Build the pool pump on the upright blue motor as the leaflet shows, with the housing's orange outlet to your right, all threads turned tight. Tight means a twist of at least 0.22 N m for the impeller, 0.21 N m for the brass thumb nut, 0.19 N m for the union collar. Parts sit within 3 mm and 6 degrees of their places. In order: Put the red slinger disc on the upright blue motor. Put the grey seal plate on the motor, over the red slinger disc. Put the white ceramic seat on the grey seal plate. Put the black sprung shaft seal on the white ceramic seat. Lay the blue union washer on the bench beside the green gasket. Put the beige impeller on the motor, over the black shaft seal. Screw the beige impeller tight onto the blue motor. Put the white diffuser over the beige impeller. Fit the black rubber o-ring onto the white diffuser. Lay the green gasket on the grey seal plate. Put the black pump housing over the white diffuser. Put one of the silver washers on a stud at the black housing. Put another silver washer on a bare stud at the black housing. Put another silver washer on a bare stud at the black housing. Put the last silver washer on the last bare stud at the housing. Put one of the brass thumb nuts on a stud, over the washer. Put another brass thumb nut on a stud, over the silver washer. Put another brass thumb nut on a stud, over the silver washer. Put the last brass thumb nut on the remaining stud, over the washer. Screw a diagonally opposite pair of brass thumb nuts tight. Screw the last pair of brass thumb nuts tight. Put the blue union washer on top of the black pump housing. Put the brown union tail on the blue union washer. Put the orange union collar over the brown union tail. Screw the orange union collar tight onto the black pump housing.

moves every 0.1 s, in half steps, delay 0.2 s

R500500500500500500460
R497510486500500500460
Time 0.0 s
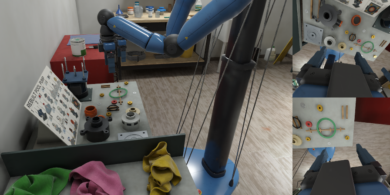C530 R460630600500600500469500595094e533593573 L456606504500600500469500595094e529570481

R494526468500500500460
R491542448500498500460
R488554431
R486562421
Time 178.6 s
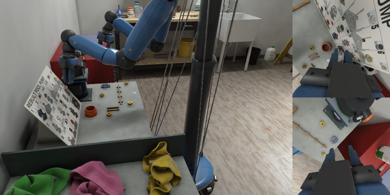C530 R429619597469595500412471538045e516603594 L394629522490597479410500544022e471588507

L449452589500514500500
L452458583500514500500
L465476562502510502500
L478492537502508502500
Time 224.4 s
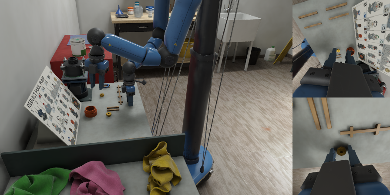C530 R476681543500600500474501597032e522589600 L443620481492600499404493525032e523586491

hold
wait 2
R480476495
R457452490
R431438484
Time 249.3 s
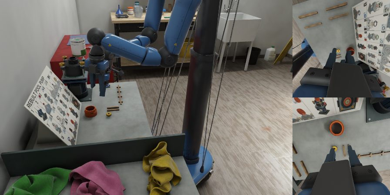C530 R442656519480598497482499598042e505585580 L443620481492600499404493525032e523586491

R519562479
R507540490
R504518496498500500500
hold
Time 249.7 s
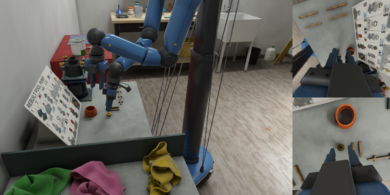C530 R448672512476597497483499599042e504584574 L443620481492600499404493525032e523586491

hold
hold
hold
R498516500
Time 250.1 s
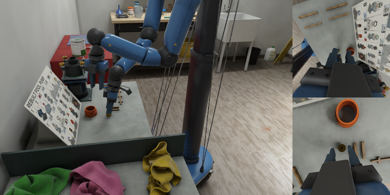C530 R448673512476597496483500599042e504584574 L443620481492600499404493525032e523586491

R498532500
R500532502
R500526500
R500514500
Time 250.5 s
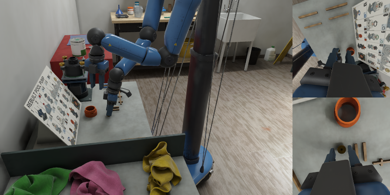C530 R448678512476597496484500599042e502582572 L443620481492600499404493525032e523586491

hold
hold
R500500500500500500473
hold
hold
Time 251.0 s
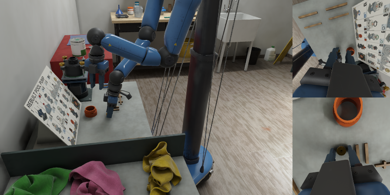C530 R448680512476597496483500599042e501582570 L443620481492600499404493525032e523586491

hold
hold
hold
hold
hold
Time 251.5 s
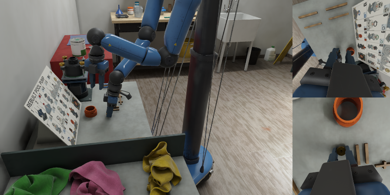C530 R447680512476597496483500599027e501582570 L443620481492600499404493525032e523586491

R499476516
R494454536
R491442563
R488434581
R485430593
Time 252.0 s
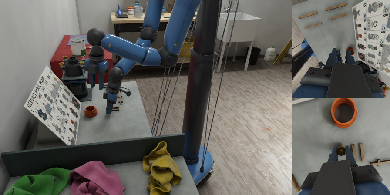C530 R446674517476597496483500599027e506586580 L443621481492600499404493525032e523586491

R483430595
R479430593
R475428593
R469428590
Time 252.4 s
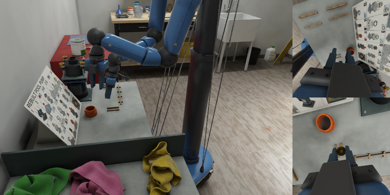C530 R443658537476597495483501599027e516589594 L443620481492600499404493525032e523586491

R460428586
R450426583
R444426577
R436426571
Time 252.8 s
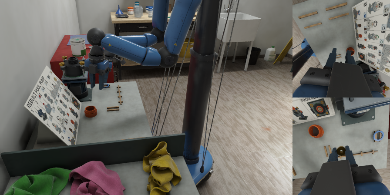C530 R435642556476597495483501599027e518589598 L443620481492600499404493525032e523586491

R429428566
R425430562
R423432558
R423438556
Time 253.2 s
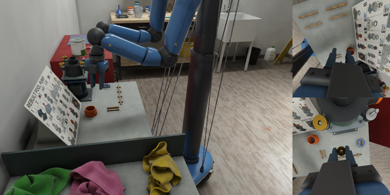C530 R421626571476597495483501599027e507588595 L443620481492600499404493525032e523586491

R431452552
R452478537
R473500521
R488506509
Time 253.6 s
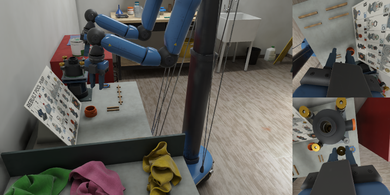C530 R405615583477597495483501599027e493584596 L443620481492600499404493525032e523586491

R494504504
R496504502
R496502502
hold
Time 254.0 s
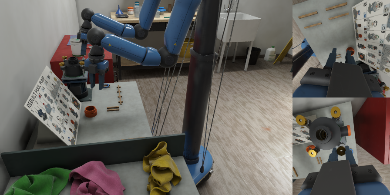C530 R402616585477597496483500599027e491584596 L443620481492600499404493525032e523586491

R498500502
hold
hold
hold
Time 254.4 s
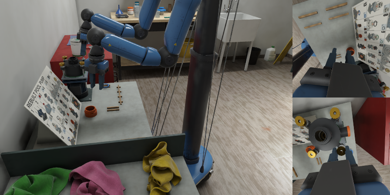C530 R401617585476597496483500599027e491584596 L443620481492600499404493525032e523586491

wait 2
R502508500
R502516500
R502512500
hold
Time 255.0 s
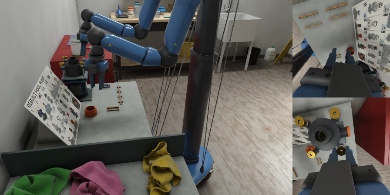C530 R401618585476597496483500599027e492584596 L443620481492600499404493525032e523586491

hold
R500510500
R500518500
R500512500
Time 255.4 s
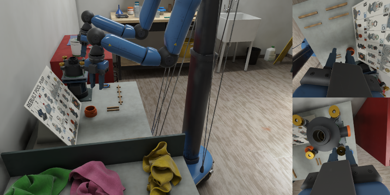C530 R401619585476597496483500599027e492584596 L443620481492600499404493525032e523586491

hold
hold
R502502500500500500510 L500500500500500500505
hold
